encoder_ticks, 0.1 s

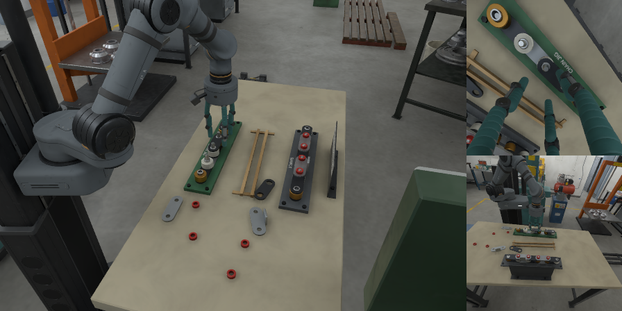R joints 30 -78 33 101 -13 53 -41, 442 206 939, -1 1 -100, -96 27 2, 62. Torso joints 774. Base. Camera 488 -710 1581, -1 78 -62, 100 0 -1
2386,1161,2425,3200,1903,2656,1581,62,774,0,0,2048

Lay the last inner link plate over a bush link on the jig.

2404,1255,2435,3160,1921,2726,1459,62,774,0,0,2048
